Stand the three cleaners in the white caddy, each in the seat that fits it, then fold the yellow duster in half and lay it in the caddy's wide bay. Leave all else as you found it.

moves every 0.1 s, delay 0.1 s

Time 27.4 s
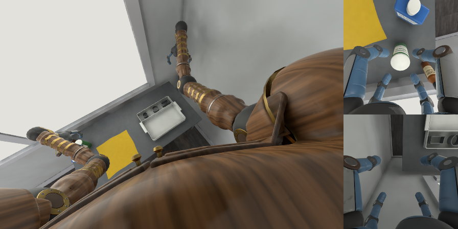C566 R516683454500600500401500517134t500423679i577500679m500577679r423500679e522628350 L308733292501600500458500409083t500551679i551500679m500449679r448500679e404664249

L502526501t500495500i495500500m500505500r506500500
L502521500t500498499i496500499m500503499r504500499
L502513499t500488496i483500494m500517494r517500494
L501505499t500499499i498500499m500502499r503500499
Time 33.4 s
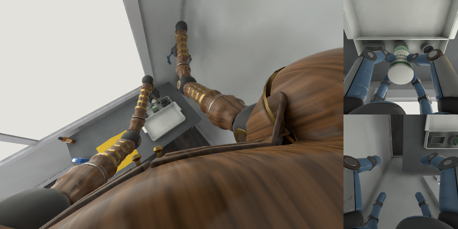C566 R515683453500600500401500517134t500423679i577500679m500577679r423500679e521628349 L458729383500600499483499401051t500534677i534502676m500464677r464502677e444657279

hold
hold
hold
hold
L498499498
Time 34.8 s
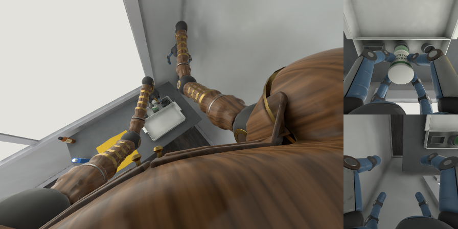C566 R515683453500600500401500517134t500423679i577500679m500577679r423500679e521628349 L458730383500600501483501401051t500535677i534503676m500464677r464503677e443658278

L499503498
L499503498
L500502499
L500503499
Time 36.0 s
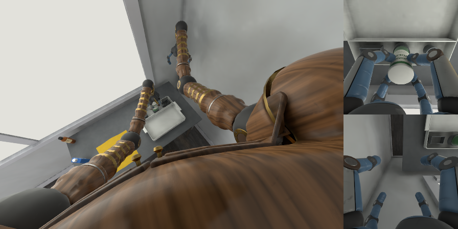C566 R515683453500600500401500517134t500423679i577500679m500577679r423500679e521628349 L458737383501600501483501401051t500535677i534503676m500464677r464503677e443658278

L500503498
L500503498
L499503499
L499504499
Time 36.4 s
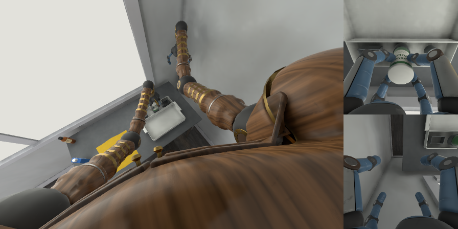C566 R515683453500600500401500517134t500423679i577500679m500577679r423500679e521628349 L458740383501600501483501401051t500535677i534503676m500464677r464503677e443658278

L499504498
L500503498
L500503498
L500503499
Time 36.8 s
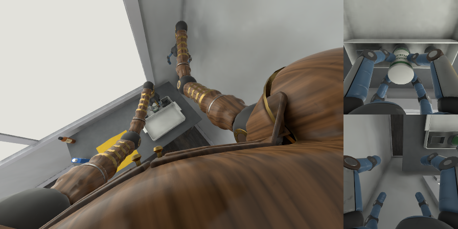C566 R515683453500600500401500517134t500423679i577500679m500577679r423500679e521628349 L458742383501600501483501401051t500535677i534503676m500464677r464503677e444657278

L500503499
hold
L499498499
L500498499
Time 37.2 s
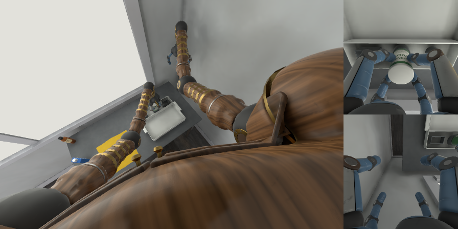C566 R515683453500600500401500517134t500423679i577500679m500577679r423500679e521628349 L458744383501600501483501401051t500535677i534503676m500465676r464503677e444657279

hold
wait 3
Lt500478489i470503484m497530485r535500481
L500499498t500489495i485502493m498515493r518500492
Lt500501500i499500500m500501500r501500500
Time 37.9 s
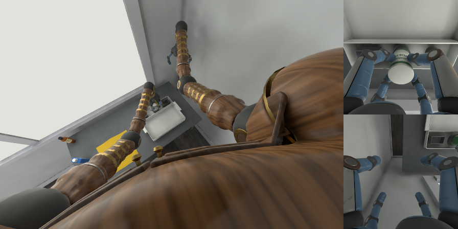C566 R515683453500600500401500517134t500423679i577500679m500577679r423500679e521628349 L458743383501600501483501401052t500535677i534503676m500464677r463503677e444657279

Li501500500m500499500r499500500
Lt500501500i501500500m500498500r499500500
L499500498i501500500
Li500500499m500501500
L499494499t500506500i507500500m500494500r495499500
L500484499t500511501i510498502m500491501r491497501
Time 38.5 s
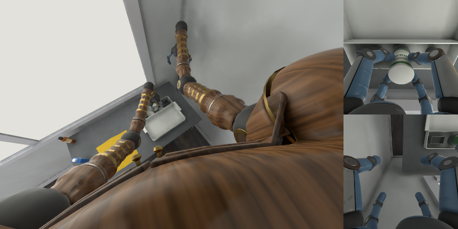C566 R515683453500600500401500517134t500423679i577500679m500577679r423500679e521628349 L458743383501600501483501401057t500538677i536503676m500462677r460504677e444657279

L500475499499500500500i510498502m500490501r490496501
L499471498t500505501i507498502r494498501
L499474499m500497501r498499501
L499481499499500501500i503499501
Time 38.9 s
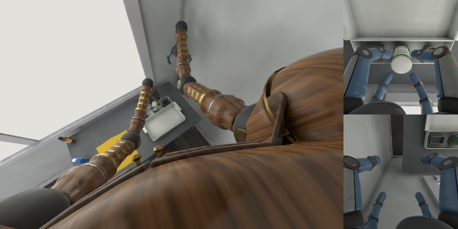C566 R515683453500600500401500517134t500423679i577500679m500577679r423500679e521628349 L458733383501600501483501401077t500548678i546501678m500452678r451500678e443658278

L499489499
L500495499
hold
hold
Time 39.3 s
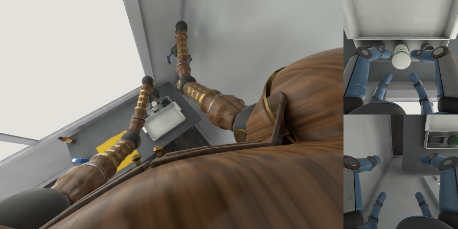C566 R515683453500600500401500517134t500423679i577500679m500577679r423500679e521628349 L458729383500600500483500401077t500548679i548500679m500452679r451500679e443657279

L499499498
hold
Le490497506
Le484496507
Le485495507
Le486495507
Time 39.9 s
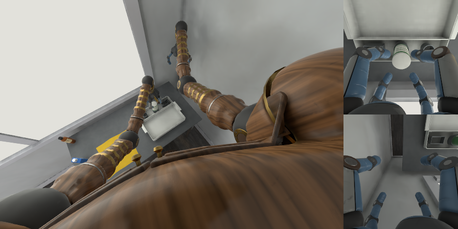C566 R515683453500600500401500517134t500423679i577500679m500577679r423500679e521628349 L458729383500600500483500401077t500548679i548500679m500452679r451500679e440657279

Le485495508
Le485495508
Le485494508
Le485494509
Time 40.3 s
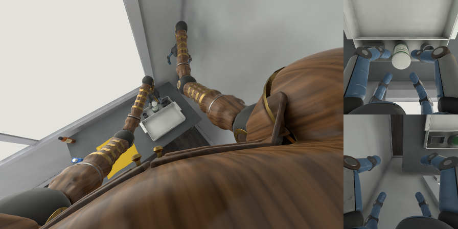C566 R515683453500600500401500517134t500423679i577500679m500577679r423500679e521628349 L458729383500600500483500401077t500548679i548500679m500452679r451500679e434656281

Le485493509
Le484493509
Le484492510
Le484491510
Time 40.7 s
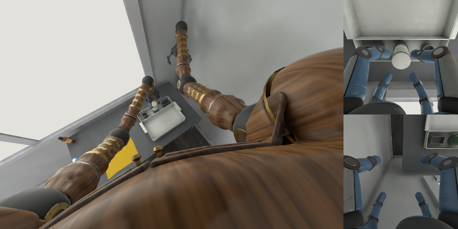C566 R515683453500600500401500517134t500423679i577500679m500577679r423500679e521628349 L458729383500600500483500401077t500548679i548500679m500452679r451500679e427654283

Le484490511
Le484489511
Le485489511
Le485488512
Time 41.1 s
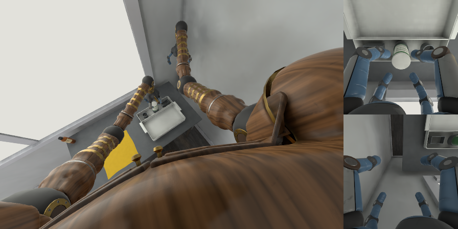C566 R515683453500600500401500517134t500423679i577500679m500577679r423500679e521628349 L458729383499600500483500401077t500548679i548500679m500452679r451500679e420651285

Le484487512
Le484486513
Le485485513
Le488487512
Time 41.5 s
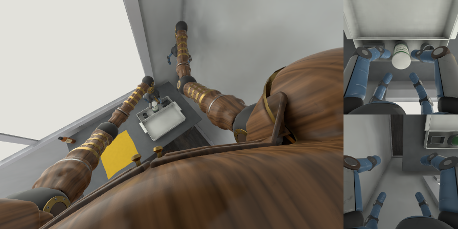C566 R516683453500600500401500517134t500423679i577500679m500577679r423500679e522628349 L458729383499600500483500401077t500548679i548500679m500452679r451500679e413647289

hold
hold
hold
L499499497500501499500t500501500i501500500m500499500r499500500
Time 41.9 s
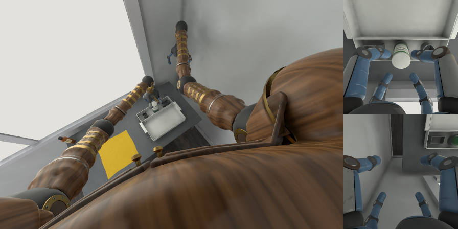C566 R516683453500600500401500517134t500423679i577500679m500577679r423500679e522628349 L458729383500600500483500401077t500548679i548500679m500452679r451500679e410644291

L492494492500505500500t500507500i507500500m500493500r494500500
L483489485500509500500t500512500i512500500m500488500r488500500
L473488476500510500500t500511500i512500500m500488500r488500500
L466488470500511500500e472507473
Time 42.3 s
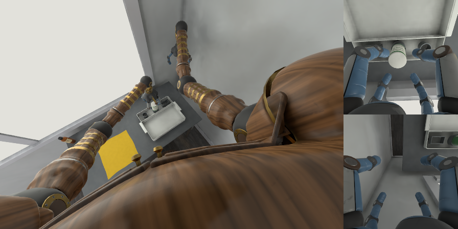C566 R515683453500600500401500517134t500423679i577500679m500577679r423500679e521628349 L455726380500600500476500403089t500555679i554500679m500446679r446500679e405646287

L462488466500511500500i503500500e470506469
L459489465499511500500m500499500
L459490465498511500500
L459490465499510500500
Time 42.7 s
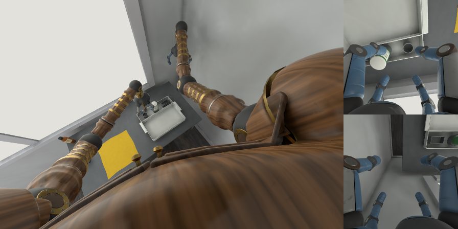C566 R516683453500600500401500517134t500423679i577500679m500577679r423500679e522628349 L439722367501600501460501408103t500561679i561500679m500438679r438500679e393651271

L459490464499510501500e475501466
L460490464498511501500e474497468
L459490464498511500500e475495468
L459490464498511500500e475494467
